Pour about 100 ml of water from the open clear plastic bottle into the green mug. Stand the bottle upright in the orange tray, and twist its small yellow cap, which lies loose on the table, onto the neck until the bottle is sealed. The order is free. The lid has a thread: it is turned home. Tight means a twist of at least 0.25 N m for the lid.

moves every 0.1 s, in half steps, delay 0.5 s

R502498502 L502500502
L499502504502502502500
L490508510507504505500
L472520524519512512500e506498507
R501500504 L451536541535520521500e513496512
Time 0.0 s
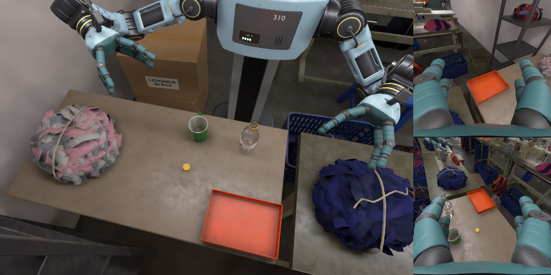C564 R450619354567537436434490425112t519434631i519566631m481566631r481434631e426654440 L581628306434529430426494567112t519566631i519434631m481434631r481566631e646673381

L429552563555528532500e518494519
L414564589578534541500e521494524
L405570615602540549500e524492530
L402570640630542555500e529488533
L408562662656542556500e532484536
L421546675683540555500e534482538
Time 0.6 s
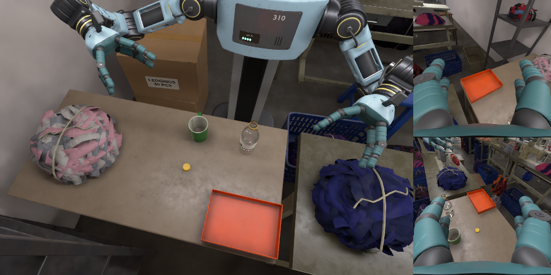C564 R450619354567537436434490425112t519434631i519566631m481566631r481434631e426654440 L576632310428531439432480570112t519566631i519434631m481434631r481566631e647673383

L440526676706540548500e537478539
L460504663728538539500e537474539
L479484635747538529500e537470539
L493474597761540520500e534466538
L505478554770542514500e534464536
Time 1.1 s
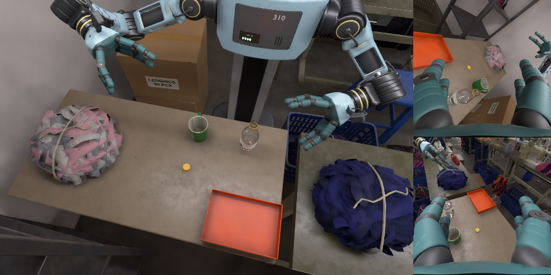C564 R450619354567537436434490425112t519434631i519566631m481566631r481434631e427654440 L557645335406531487466415540112t519566631i519434631m481434631r481566631e653671389

L511494512775544509500e531460532
L514522479775546507500e530460529
L514558460769546508500e528458525
L515594454760540512500e525460521
L517622462744534514500e522460520
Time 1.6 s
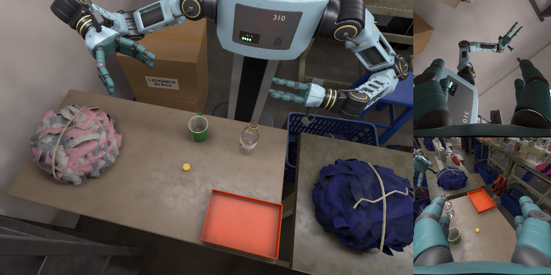C564 R450619354567537436434490425112t519434631i519566631m481566631r481434631e426654440 L550644365406485529480455413112t519566631i519434631m481434631r481566631e660665398

L518642476726526515500e520462516
L520650496706518517500e517466513
L521646512683510516500e514468509
L522634526656504515500e512474508
L519612533627500511500e509478504
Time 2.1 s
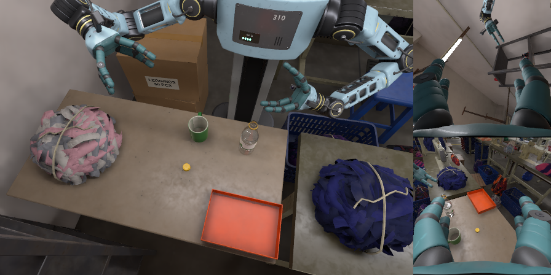C564 R450619354567537436434490425112t519434631i519566631m481566631r481434631e426654440 L552651359412454489456588483112t519566631i519434631m481434631r481566631e666657403

L517586531595498507500
L511556524562498504500
L507530515533498503500
L504514507515498501500
hold
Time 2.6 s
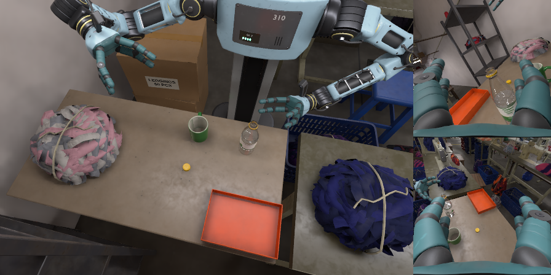C564 R450619354567537436434490425112t519434631i519566631m481566631r481434631e426654440 L556679358412485455453532582112t519566631i519434631m481434631r481566631e668651404

hold
hold
hold
hold
L502498502
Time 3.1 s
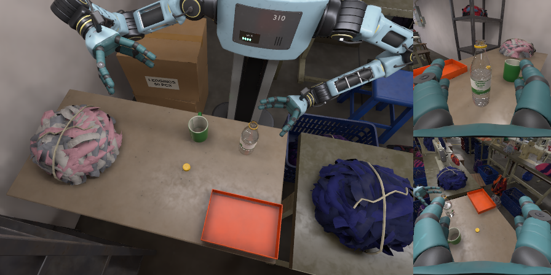C564 R450619354567537436434490425112t519434631i519566631m481566631r481434631e426654440 L557689361413500451451500587112t519566631i519434631m481434631r481566631e669649405

hold
L503498504
hold
hold
hold
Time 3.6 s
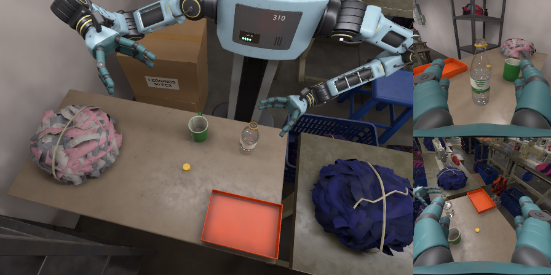C564 R450619354567537436434490425112t519434631i519566631m481566631r481434631e426654440 L557689361413500451451500587112t519566631i519434631m481434631r481566631e669649405

L491512494t500495500i500505500m500505500r500495500
L479526486t500488500i500512500m500512500r500488500
L462542475t500488500i500512500m500512500r500488500
L451552469t500489500i500511500m500511500r500489500
L444556465t500493500i500507500m500507500r500493500
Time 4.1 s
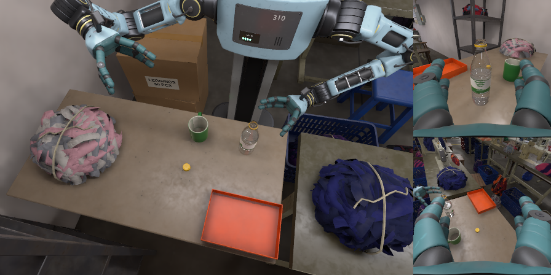C564 R450619354567537436434490425112t519434631i519566631m481566631r481434631e426654440 L558689362413500451451500587112t519566631i519434631m481434631r481566631e669649405

L440552465t500493500i500510501m500510501r500490501
L442544467502502498500t500497500i500503500m500503500r500497500
L445534468t500498500i500503500m500503500r500497500
R502498502 L449528472t500491500i500513500m500513500r500487500
L454522475t500499499i500501499m500501499r500499499
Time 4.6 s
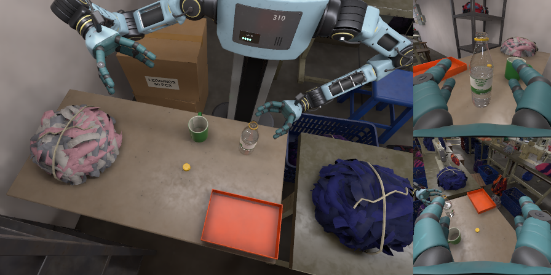C564 R450619354567537436434490425112t519434631i519566631m481566631r481434631e426654440 L552695358413499451451500587089t519552631i519447631m481447631r481553631e663663408

L461516479t500492500i500510500m500510500r500490500
L468512484t500504500i500495499m500495499r500505499
L480506490
hold
hold
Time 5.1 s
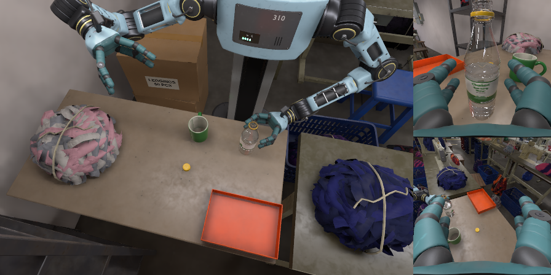C564 R450619354567537436434490425112t519434631i519566631m481566631r481434631e426654440 L540703351413500451451500587071t519544631i519457632m481457632r481543632e653675406

hold
hold
hold
Lt500496500i500505500m500505500r500495500
hold
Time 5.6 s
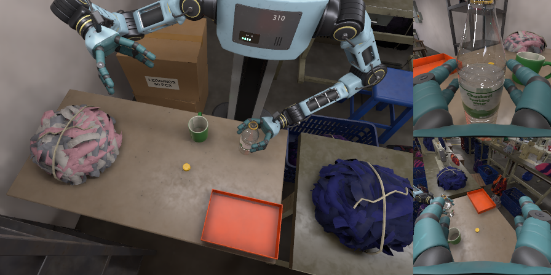C564 R450619354567537436434490425112t519434631i519566631m481566631r481434631e426654440 L535705348413500451451500587076t519546631i519454631m481454631r481546631e649679405

Lt500496500i500506500m500506500r500495500
Lt500496500i500505500m500505500r500495500
Lt500495500i500505500m500505500r500495500
Li500505500m500505500r500495500
Lt500495500i500505500m500505500r500495500
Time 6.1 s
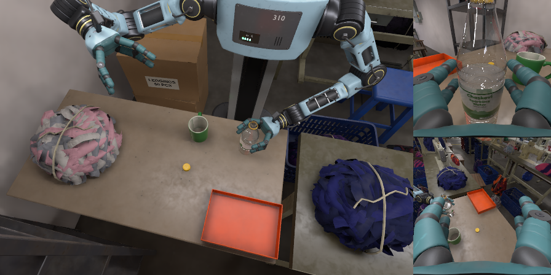C564 R450619354567537436434490425112t519434631i519566631m481566631r481434631e426654440 L535705348413501451451500587074t519545631i519455631m481455631r481545631e649679405

Lt500495500i500505500m500505500r500495500
Lt500495500i500505500m500505500r500495500
Lt500495500i500505500m500505500r500495500
Lt500495500i500499500m500499500r500499500
Lt500491498i500514498m500514498r500486498
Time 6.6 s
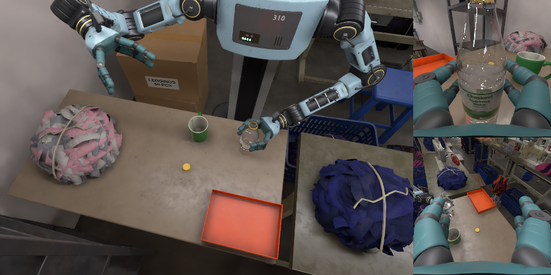C564 R450619354567537436434490425112t519434631i519566631m481566631r481434631e426654440 L535705348413501451451500587060t519539631i519462631m481462631r481538631e649679405

L502500502t500482496i500529493m500528493r500472493
Lt500475492i500541485m500541485r500462486
Li500539486m500539486
Li500537486m500537486r500463486
L502498502
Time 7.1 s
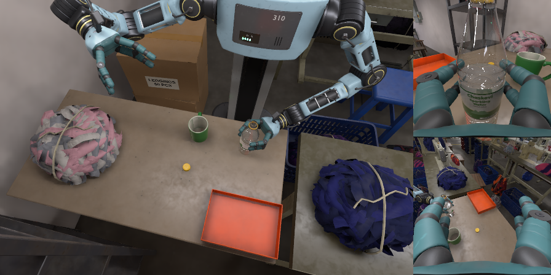C564 R450619354567537436434490425112t519434631i519566631m481566631r481434631e426654440 L535705348413501451451500587053t519534631i519464631m481464631r481534631e649679405

L502488502
L500476500498500500500
L491466498493498497500
L480462494489498494500
L465464487482496489500
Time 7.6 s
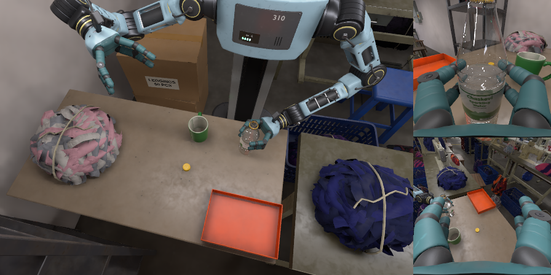C564 R450619354567537436434490425112t519434631i519566631m481566631r481434631e426654440 L535705348413501451451500587048t519532630i519468631m481468631r481532631e649679404

L451470481474494485500
L440480476467492480500
L431490471463492477500
L426494468460492475500
L422496469460492473500
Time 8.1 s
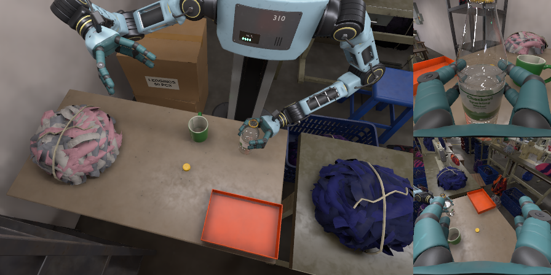C564 R450619354567537436434490425112t519434631i519566631m481566631r481434631e426654440 L533700347413501451451504587048t519532630i519468631m481468631r481532631e646681408

L425498472460492473500
L430500476460492473500
L439504482460492473500
L449508488459494472500
L463514497459496472500
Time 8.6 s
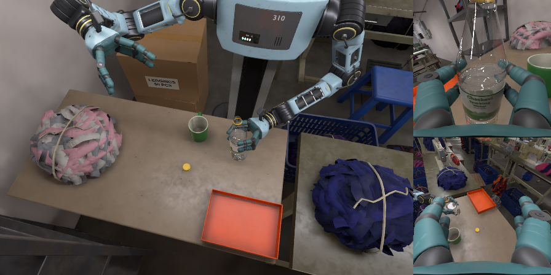C564 R450619354567537436434490425112t519434631i519566631m481566631r481434631e426654440 L520698342416500446449531580048t519532630i519468631m481468631r481532631e629691413

L475518505459498472500
L484522509462500473500
L490524512464500475500
L494522511469500478500
L496518509476500480500
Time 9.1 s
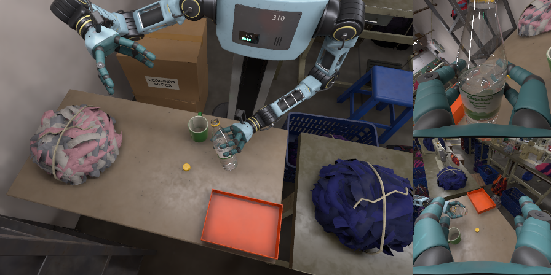C564 R450619354567537436434490425112t519434631i519566631m481566631r481434631e426654440 L507699337419500442453560565048t519532630i519468631m481468631r481532631e613694414

L497512507483500487500
hold
hold
hold
hold
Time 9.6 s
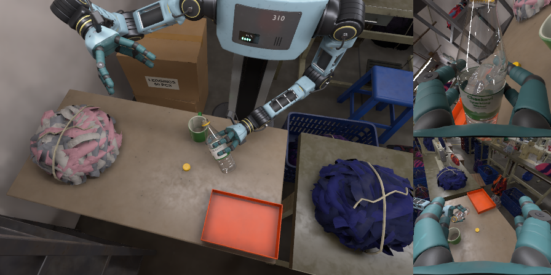C564 R450619354567537436434490425112t519434631i519566631m481566631r481434631e426654440 L504704338419499441465581547048t519532630i519468631m481468631r481532631e611695415

L503496504495500495500
L501496506490500490500
L500496508483500485500
L498498509476500482500
L498496509474500481500
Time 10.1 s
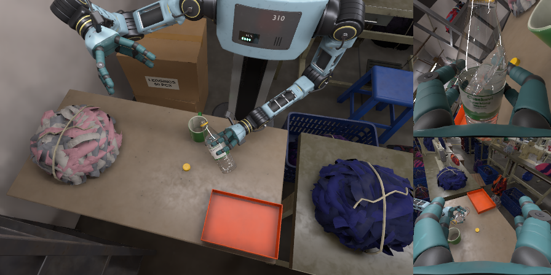C564 R450619354567537436434490425112t519434631i519566631m481566631r481434631e426654440 L504705339419499442469585543048t519532630i519468631m481468631r481532631e610695415

L498494509471500479500
L498492509474500481500
L499492506474502481500
L499490504476502482500
L501488504476500482500t500474492i500538485m500538485r500461485
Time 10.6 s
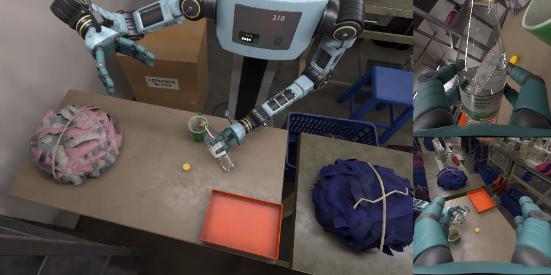C564 R450619354567537436434490425112t519434631i519566631m481566631r481434631e426654440 L503705340419500442475590535048t519532630i519468631m481468631r481532631e610694416

L500484502476500484500
L502484502478500484500
L502484502481500488500
L502488502485500489500
L502490502
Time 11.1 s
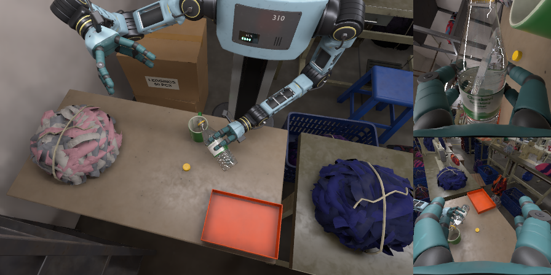C564 R450619354567537436434490425112t519434631i519566631m481566631r481434631e426654440 L502704341419500442487598518048t519532630i519468631m481468631r481532631e609694417

hold
L502496502498500498500
hold
hold
hold
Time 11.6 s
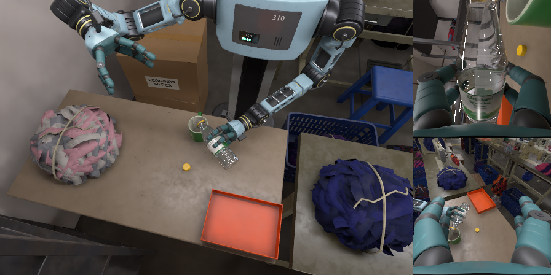C564 R450619354567537436434490425112t519434631i519566631m481566631r481434631e426654440 L502702341419500442496600505047t519532630i519468631m481468631r481532631e610694417

hold
hold
hold
hold
hold
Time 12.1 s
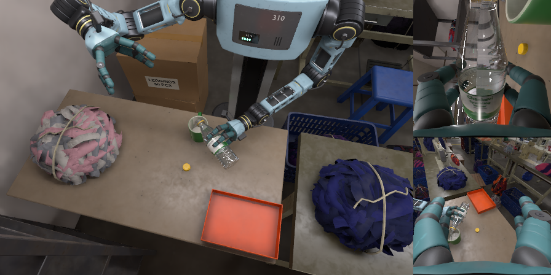C564 R450619354567537436434490425112t519434631i519566631m481566631r481434631e426654440 L502701341419500442497600504047t519532630i519468631m481468631r481532631e610694417

hold
hold
hold
hold
hold
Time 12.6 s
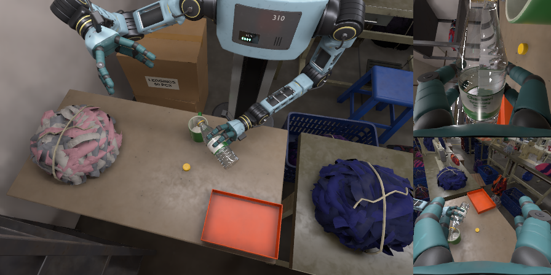C564 R450619354567537436434490425112t519434631i519566631m481566631r481434631e426654440 L502701341419500442497600504047t519532630i519468631m481468631r481532631e610694417

hold
hold
hold
hold
hold
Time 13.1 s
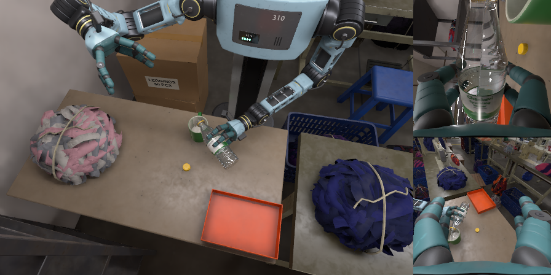C564 R450619354567537436434490425112t519434631i519566631m481566631r481434631e426654440 L502701341419500442497600504047t519532630i519468631m481468631r481532631e610694417

hold
hold
hold
hold
hold
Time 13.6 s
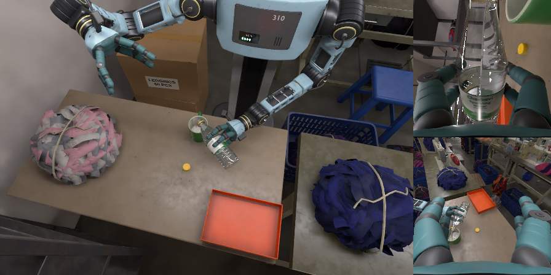C564 R450619354567537436434490425112t519434631i519566631m481566631r481434631e426654440 L502701341419500442497600504047t519532630i519468631m481468631r481532631e610694417

Rt500509500i500491500m500491500r500509500
Rt500512500i500488500m500488500r500512500
Rt500511500
Rt500511499i500490499m500490499r500510499
Rt500511500i500489500m500489500r500511500
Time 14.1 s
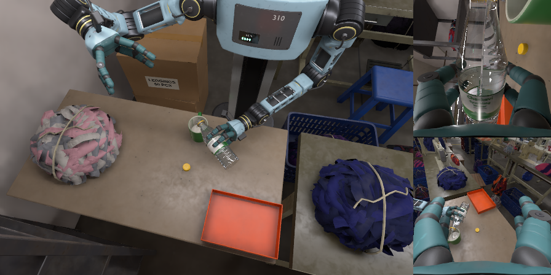C564 R450619354567537436434490425112t519434631i519566631m481566631r481434631e426654440 L502701341419500442497600504047t519532630i519468631m481468631r481532631e610694417

Rt500511500i500489500m500489500r500511500
Rt500512500i500488500m500488500r500512500
Rt500512500i500489500m500489500r500511500
Rt500505500i500489500m500489500r500511500
Rt500505500i500495500m500495500r500505500
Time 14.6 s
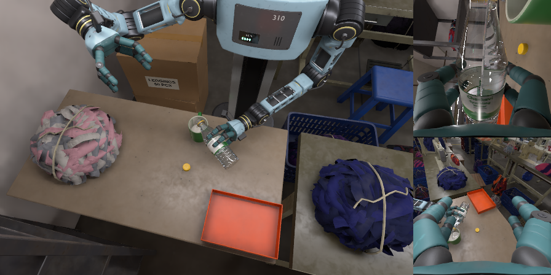C564 R450619354567537436434490425087t519449631i519552631m481552631r481448631e426654440 L502701341419500442497600504047t519532630i519468631m481468631r481532631e610694417

Ri500495500m500495500r500505500
Rt500505499i500495499m500495499r500505499
Rt500502500i500498500m500498500r500502500
Ri500499500m500499500r500501500
L502500502502500502500
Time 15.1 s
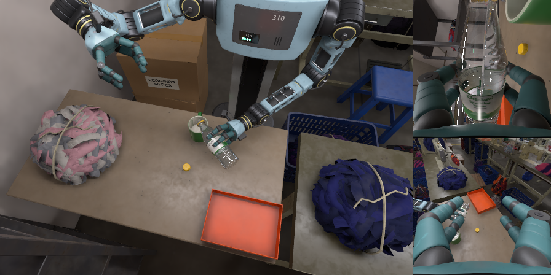C564 R450619354567537436434490425056t519464631i519537631m481537631r481463631e426654440 L502701341419500442497600504047t519532630i519468631m481468631r481532631e610694417

L502502502505500505500
L502506502512500510500
L502510502519500514500
L502512500526500519500
L504514499531500522500
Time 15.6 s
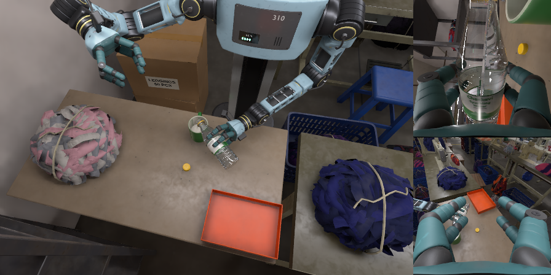C564 R450619354567537436434490425050t519467631i519533631m481533631r481467631e426654440 L502701341419500442497600504047t519532630i519468631m481468631r481532631e610694417

L505512497534500526500
L509508494536500527500
R504506501500502502500 L509500492538500527500
R511526496504504507500 L510492490541500528500
R519550492509506514500 L510486490541500528500
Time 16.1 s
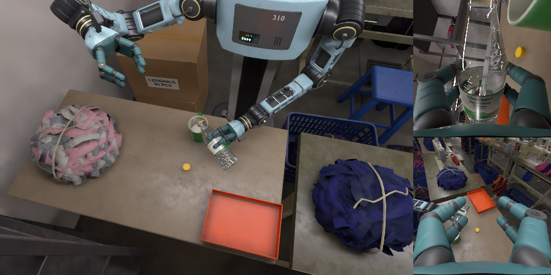C564 R450619354567537436434490425050t519467631i519533631m481533631r481467631e426654440 L502703341419500442489598515047t519532630i519468631m481468631r481532631e609694417

R528576486515510522500 L510478490541500528500
R535598483518514527500 L512474489539500529500
R541616479521516532500 L512470489539500529500
R542626477521518534500 L512470487539498531500
R544632477524518536500 L513474483539496531500
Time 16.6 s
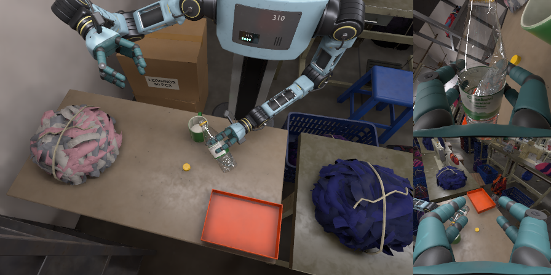C564 R451621353566539435434489426050t519467631i519533631m481533631r481467631e427655441 L503704339419500442472587540047t519532630i519468631m481468631r481532631e611695415

R546636476524518538500 L518478476539494531500
R546636476524518538500 L524484469537492531500
R548636474524518538500 L530490459537488531500
R546638476524520538500e475444466 L535494450535486532500
R542640477524520538500e493494438 L538498445535484532500
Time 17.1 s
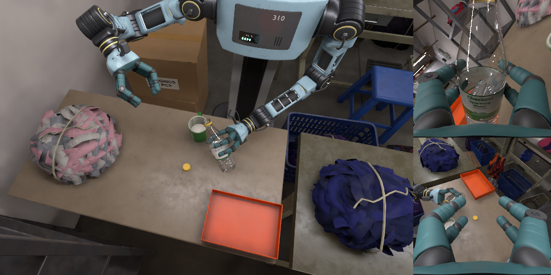C564 R457643349550559436429485431050t519467631i519533631m481533631r481467631e428657445 L505699337419500442456565561047t519532630i519468631m481468631r481532631e612694414

R540638477522520536500e519552423 L537500443535484532500
R542634475524518536500 L537502443535482532500
R541628473529514533500 L534504448531484530500
R537620470534512528500 L532512455528486525500
R528610468543508520500 L525520464520488520500
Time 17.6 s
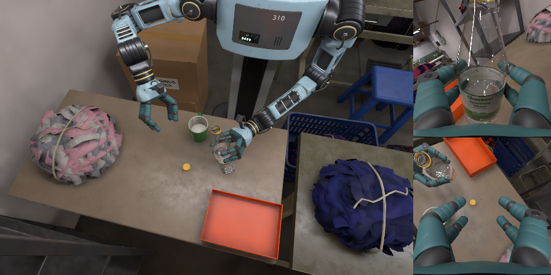C564 R465671343525579443425478437050t519467631i519533631m481533631r481467631e425649441 L510697329423499436440537571047t519532630i519468631m481468631r481532631e611694414

R520600467549506512500 L518524476515492513500
R512588471554502505500 L512528487
R507574472553500501500 L507528494
R504558479549500498500 L504522499502498502500
R503542483538500496500 L502514502
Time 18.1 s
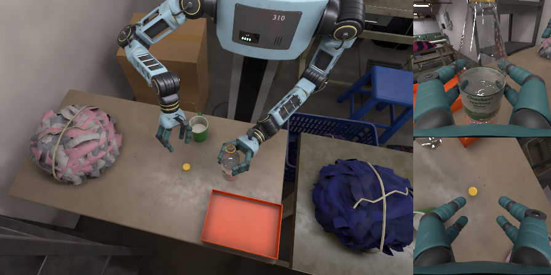C564 R471697338502591459424474440050t519467631i519533631m481533631r481467631e434664423 L517699318430499429429507570047t519532630i519468631m481468631r481532631e608695413

R502524491
hold
L500500502
R500500502
hold
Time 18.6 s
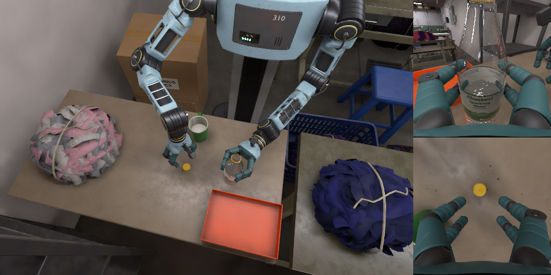C564 R473714333499600493423495436050t519467631i519533631m481533631r481467631e444668406 L518704315432500426426500568047t519532630i519468631m481468631r481532631e609695411

hold
hold
hold
R503498504
hold
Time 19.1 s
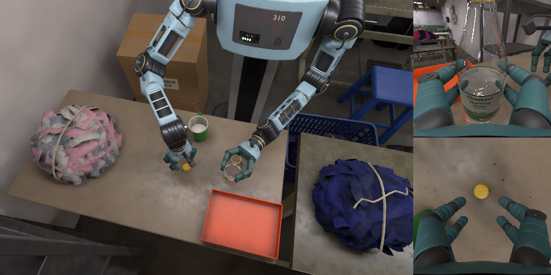C564 R473716332500600500423500436050t519467631i519533631m481533631r481467631e446668403 L518705316432500426426500568047t519532630i519468631m481468631r481532631e609695411

hold
hold
R500510502t500502500i500497500m500497500r500503500
R500524502502500502500t500504499i500494499m500494499r500506499
R502536502t500501500i500499500m500499500r500501500e513514502
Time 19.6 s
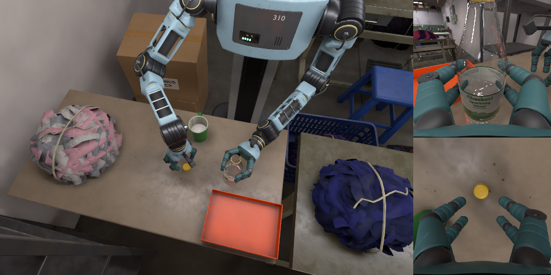C564 R473716332500600499423500436050t519467631i519533631m481533631r481467631e446668404 L518705316432500426426500568047t519532630i519468631m481468631r481532631e609695411

R502542502t500506499i500492499m500492499r500508499
R502542502t500499500i500501500m500501500r500499500
R502538502
R502530502
R500524502
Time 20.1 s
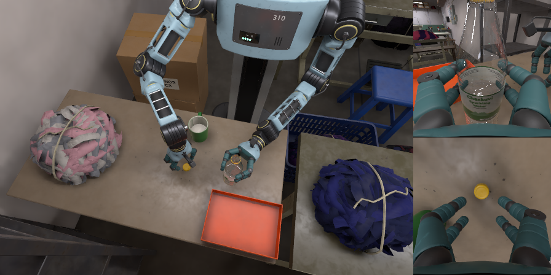C564 R473718332500600500423500436044t519470631i519530631m481530631r481470631e446669404 L518705316432500426426500568047t519532630i519468631m481468631r481532631e608695411

R500514502
hold
hold
hold
hold
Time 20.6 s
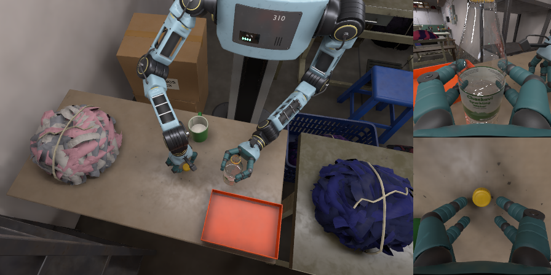C564 R473726332500600501423500436044t519469631i519530631m481530631r481470631e448671404 L518705316432500426426500568047t519532630i519468631m481468631r481532631e608695411

R502498502t500511500i500489500m500489500r500511500
hold
Rt500511500i500488500m500488500r500512500
R502496500t500508500i500492500m500492500r500508500
R502484500t500507497i500487495m500489496r500511496
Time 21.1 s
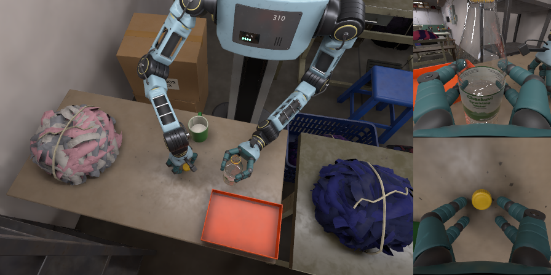C564 R473727332500600501423500436045t519469631i519530631m481530631r481470631e448671404 L518705316432500426426500568047t519532630i519468631m481468631r481532631e608695411

R502470500500498500500t500516493i500474488m500478489r500522489
R504448499500492498500t500522489i500464480m500471483r500529483
R508428498500486498500i500466482m500478487r500522487
R513408495500476498500t500524490i500464481m500482490r500518490
R519392492500468500500
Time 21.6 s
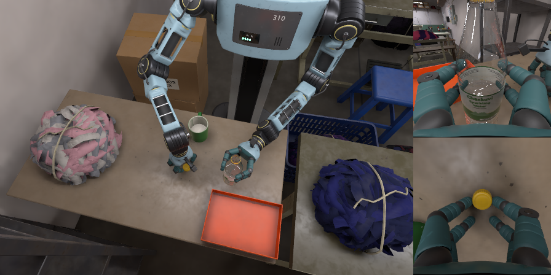C564 R473727332500600501423500436027t519479632i519523632m481518631r481482631e448671404 L518705316432500426426500568047t519532630i519468631m481468631r481532631e608695411

R524382489500460500500e490450459
R530374488500454500500e484430452
R536372485500452500500e481412447
R540372484500452500500e484398444
R547374482502452500500e494392442
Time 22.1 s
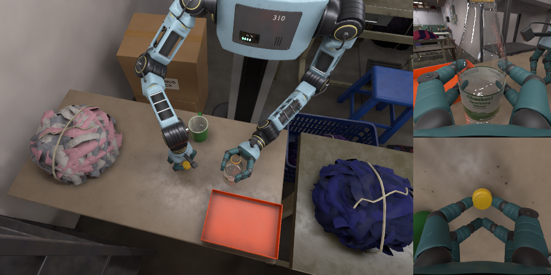C564 R474715331500600500429500429024t519481630i519521631m481505625r481495625e446667402 L518705316432500426426500568047t519532630i519468631m481468631r481532631e608695411

R555376481502450500500e504386442
R565384477502448500500e519386441
R574394475500446500500e531388443
R586410470500444500500e548398443
R594428469500444500500e562418444
